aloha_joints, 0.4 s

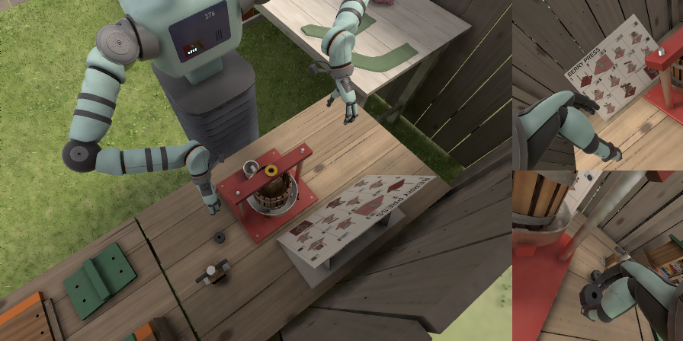R joints 51 61 -80 117 49 -91 131, 430 -239 77, 0 0 -100, 93 -36 0, 31, tips 13 16 104, 17 60 105, 3 60 105. L joints 66 79 -67 123 75 -69 92, 471 230 252, 0 -14 -99, -100 0 0, 70, tips 12 3 105, 18 -80 106, 3 -81 105. Torso joints 329. Base. Camera 789 -261 966, -38 21 -90, 57 82 -5
[1.154, 1.371, -1.170, 2.141, 1.304, -1.200, 1.607, 0.87, 0.012, 0.003, 0.105, 0.018, -0.080, 0.106, 0.003, -0.081, 0.105, 0.898, 1.062, -1.389, 2.050, 0.858, -1.585, 2.289, 0.39, 0.013, 0.016, 0.104, 0.017, 0.060, 0.105, 0.003, 0.060, 0.105, 0.329, 0.000, 0.000, 0.000]

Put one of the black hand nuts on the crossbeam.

[1.154, 1.372, -1.170, 2.142, 1.304, -1.200, 1.607, 0.87, 0.012, 0.002, 0.105, 0.018, -0.080, 0.106, 0.003, -0.081, 0.105, 1.090, 1.120, -1.353, 2.236, 1.077, -1.641, 2.168, 0.20, 0.014, 0.033, 0.100, 0.017, 0.049, 0.102, 0.003, 0.054, 0.103, 0.329, 0.000, 0.000, 0.000]
